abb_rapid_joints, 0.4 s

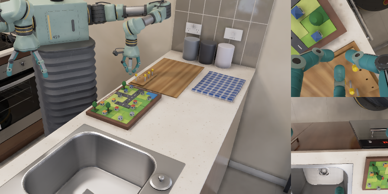R joints 100 48 -78 116 -123 131 113, 424 -223 233, 0 0 -100, 0 100 0, 142, tips 0 -82 147, 71 41 147, -71 41 147. L joints 106 64 -112 138 -119 96 -108, 337 280 99, -1 0 -100, -88 -48 1, 20, tips 0 19 145, 16 -9 145, -15 -9 145. Torso joints 420. Base. Camera 1512 -333 694, -74 45 -49, 50 87 5
T_ROB_R: MoveAbsJ [100.1,47.6,-78.4,115.8,-122.8,130.8,113.1], vmax, fine, tool0;
T_ROB_R: g_MoveTo 142.1;
T_ROB_R: Set_thumb [0.0,-81.8,146.7];
T_ROB_R: Set_index [70.7,40.8,146.7];
T_ROB_R: Set_middle [-70.7,40.8,146.7];
T_ROB_L: MoveAbsJ [106.2,63.7,-111.7,137.5,-119.3,95.9,-108.0], vmax, fine, tool0;
T_ROB_L: g_MoveTo 20.0;
T_ROB_L: Set_thumb [0.0,18.5,145.4];
T_ROB_L: Set_index [15.8,-9.0,145.1];
T_ROB_L: Set_middle [-15.0,-8.5,145.2];
Set_torso [419.8];
Set_base [0.0,0.0,0.0];

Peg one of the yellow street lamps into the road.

T_ROB_R: MoveAbsJ [100.1,47.5,-78.6,115.5,-122.9,130.7,112.9], vmax, fine, tool0;
T_ROB_L: MoveAbsJ [105.9,76.0,-115.6,140.9,-124.9,96.7,-113.2], vmax, fine, tool0;
T_ROB_L: g_MoveTo 23.7;
T_ROB_L: Set_thumb [0.0,20.3,146.0];
T_ROB_L: Set_index [17.2,-10.1,146.4];
T_ROB_L: Set_middle [-17.6,-9.6,146.5];
Set_base [0.0,0.1,0.0];
